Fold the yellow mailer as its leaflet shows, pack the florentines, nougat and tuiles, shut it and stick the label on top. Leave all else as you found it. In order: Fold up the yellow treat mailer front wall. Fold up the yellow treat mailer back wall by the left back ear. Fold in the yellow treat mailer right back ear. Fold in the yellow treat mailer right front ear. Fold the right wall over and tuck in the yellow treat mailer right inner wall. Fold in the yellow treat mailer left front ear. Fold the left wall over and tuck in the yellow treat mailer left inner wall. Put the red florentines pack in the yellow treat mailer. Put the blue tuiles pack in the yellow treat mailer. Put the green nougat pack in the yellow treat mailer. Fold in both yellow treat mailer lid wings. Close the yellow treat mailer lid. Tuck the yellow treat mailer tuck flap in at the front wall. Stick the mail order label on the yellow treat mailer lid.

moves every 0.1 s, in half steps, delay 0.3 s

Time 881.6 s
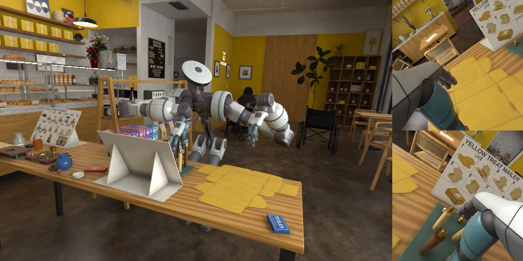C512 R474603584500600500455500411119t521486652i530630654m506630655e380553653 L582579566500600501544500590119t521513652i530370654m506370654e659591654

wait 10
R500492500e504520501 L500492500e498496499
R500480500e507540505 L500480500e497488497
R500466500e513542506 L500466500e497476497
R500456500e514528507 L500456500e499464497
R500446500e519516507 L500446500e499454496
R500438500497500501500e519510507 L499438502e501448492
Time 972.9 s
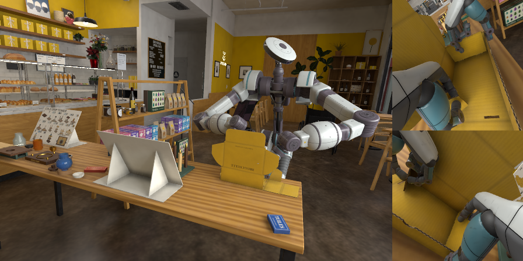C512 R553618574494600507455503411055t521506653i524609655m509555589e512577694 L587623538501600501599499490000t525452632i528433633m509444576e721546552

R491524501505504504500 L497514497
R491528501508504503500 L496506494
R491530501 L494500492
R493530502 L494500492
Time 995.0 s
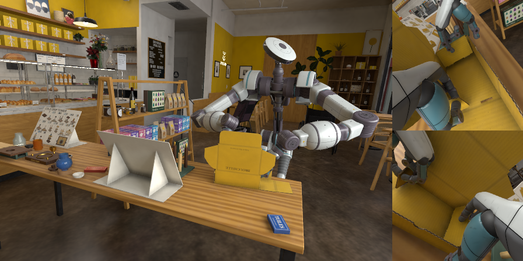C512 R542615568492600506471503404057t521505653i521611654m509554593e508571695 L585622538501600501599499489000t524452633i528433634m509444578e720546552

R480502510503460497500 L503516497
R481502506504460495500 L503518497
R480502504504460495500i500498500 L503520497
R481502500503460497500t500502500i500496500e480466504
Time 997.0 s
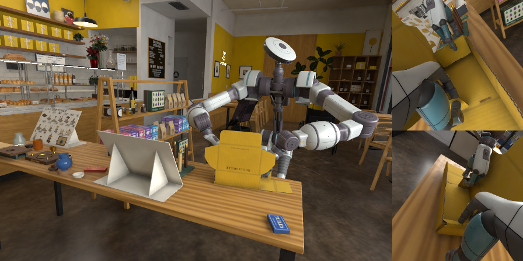C512 R529615566490599506583512446045t521514653i521605655m509554590e501555684 L585623538501600500599499489000t525452633i528433634m509444577e720547553

R489506494i500498500
R489508500502498501500i500497500 L504520495
R487504502
hold
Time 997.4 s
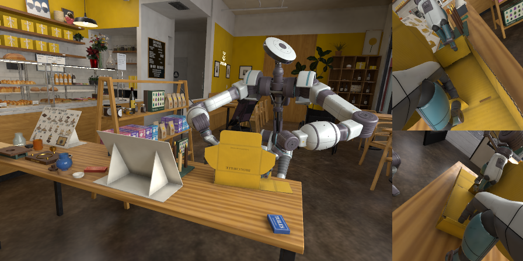C512 R528615563487599504594514468048t521512653i521606654m509554593e503553675 L585623538501600500599499489000t525452633i528433634m509444577e720547553

R492502499i500495501
R494502498
hold
Ri501494500
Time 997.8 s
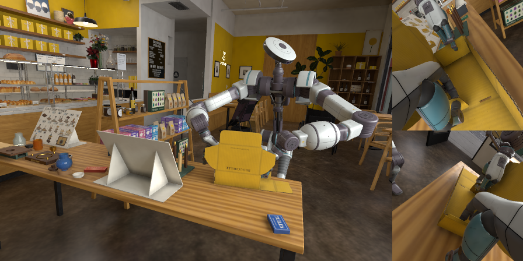C512 R526616564487599505594514469048t521512653i521607654m509554593e504553675 L585623538501600500599499489000t525452633i528433634m509444577e720547553

Ri501493500
hold
hold
Ri502493499
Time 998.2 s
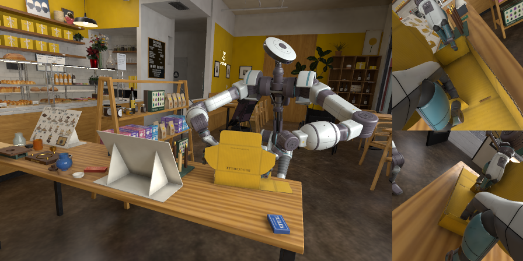C512 R525616564487599505594514469048t521512653i521606655m509554593e503553675 L585623538501600500599499489000t525452633i528433634m509444577e720547553

R496502499
R492502499
R490502499500498500500i501493500
R488502498
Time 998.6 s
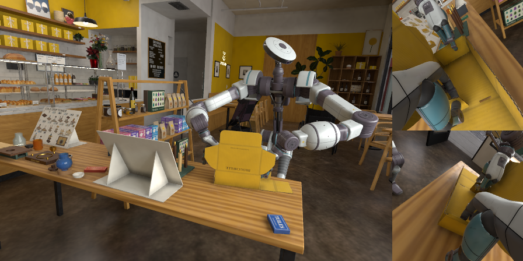C512 R526616564487599505594514469047t521512653i521605655m509554593e504553675 L585623538501600500599499489000t525452633i528433634m509444577e720547553

R490504499
R492508499
R496512501i501490500
R496516501
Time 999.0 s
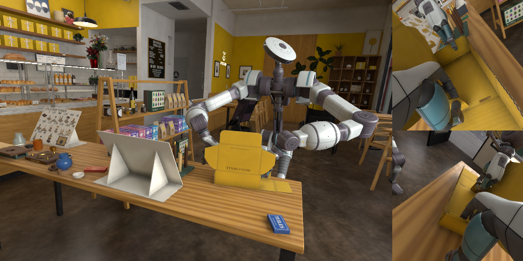C512 R525616564487599504594514470048t522512653i522606654m509554593e504553675 L585623538501600500599499489000t525452633i528433634m509444577e720547553

R496520501
R496524499i500490501
R498526499 L504518495
R498530499 L500512494
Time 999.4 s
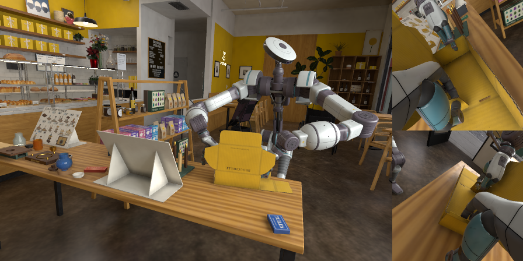C512 R525617564487599504594514470048t521512653i522606654m509554593e504554675 L585623538501600500599499489000t525452633i528433634m509444577e720547553

R496534499i500491500 L498506493
R496538499m499502503 L496502492
R496540501i500494500 L494500494
Rm500502504 L494500494
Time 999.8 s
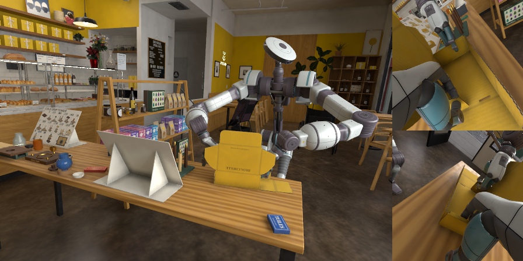C512 R525618564488599503595512470046t521512653i521603655m509553591e504555675 L585623538501600500599499489000t525452633i528433634m509444577e720547553

Ri500496500m500502505
hold
Ri500497500m500502506
Ri500498499m500503506
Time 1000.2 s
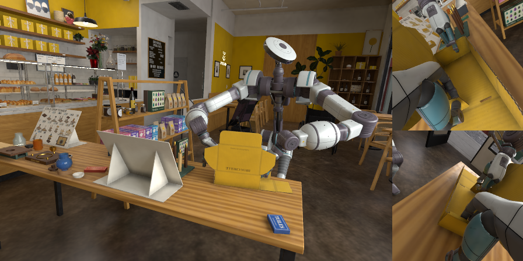C512 R526619563489599501595510470045t522512653i522601655m508553590e504555676 L585622538501600501599499489000t525452633i528433634m509444578e719547552

hold
Ri500498500m499504506
Ri500498500m499504506
R496534501i500498500m499504506
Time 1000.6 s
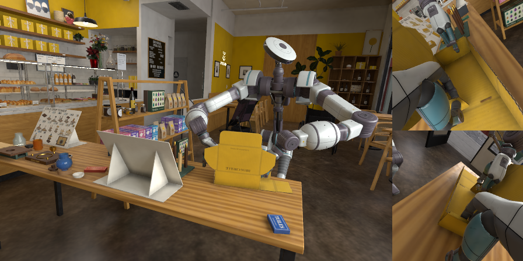C512 R526619563490599501595510470045t522512653i521602655m509553591e504556676 L585622537501600501599499489000t525452633i528433634m509444578e719547552

R497528501m500504506
R499522502i500498500m500504506
R501520503510502508500 L499502496501502498500
R506518506508504507500 L501502496501504498500
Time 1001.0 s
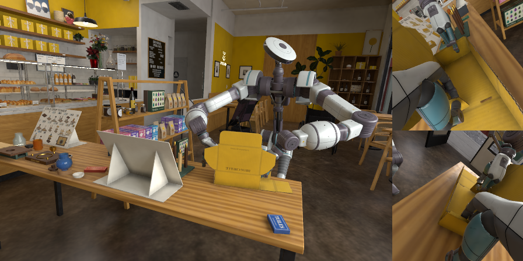C512 R525619563490599501595510470046t522512653i522603654m508554592e504556676 L585622537501600501599499489000t525452633i528433634m509444578e719547552

R512518515506508506500i500496500m500502505 L502502494500508500500
R519518526507512505500 L504502495500512500500
R523520531507514505500 L506502494500514500500
R525520536505516504500i500501500e487502538 L506504494501516498500
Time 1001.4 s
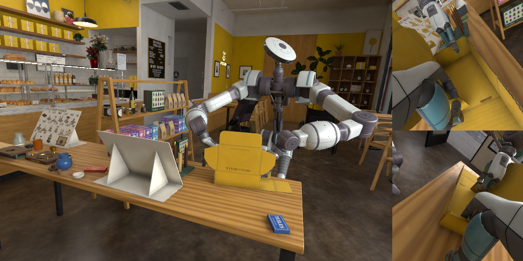C512 R525618564489599503594511469048t521512653i521604654m508555594e504555677 L585622537501600501599499488000t525452633i528433634m509444578e719547552

R529520540503518503500i500502500m499501502 L506504494501518498500e491494495
R529518540504518501500i500503500 L506504496501518498500
R529518538504518501500m499500502 L506504496501518498500
R528516535504516501500m500500502 L503504497501516498500
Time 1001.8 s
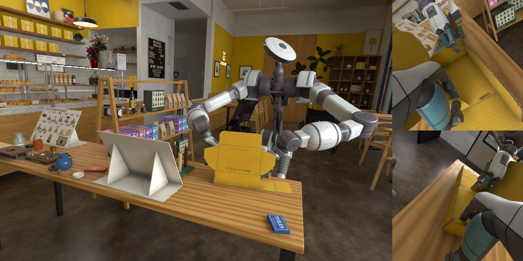C512 R529618568488599505591513460046t521512653i521601654m509556596e502556683 L586622536501600501598499479000t525452633i528433634m509444578e719547552

R526516530504514501500m500500501 L503504497501514498500
R519516524502510501500m500499501 L503504499501510498500
R511518512m500499501 L501504498501506498500
R504520506 L501504498
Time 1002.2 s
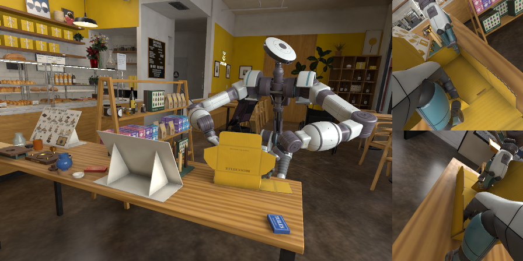C512 R535619575488599507585514449048t522512653i521604654m508556594e500556691 L587622536501600501594499467000t525452633i528433634m509444578e717547552

R501524503
R499528504m500500503 L501504498501498498500
R497530503
R496530505
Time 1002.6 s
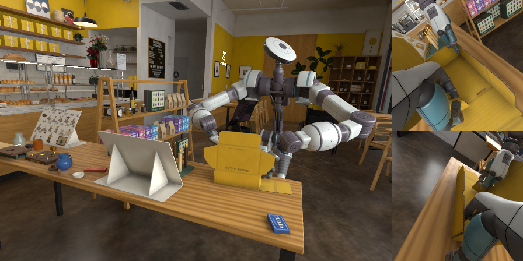C512 R537620578488599507582514445047t521512653i521604654m508554592e499557694 L587622536501600501592499462000t525452633i528433634m509444578e716547552

R496532505504500499500m500501506
R496532505m500501507
Rm500501508
hold
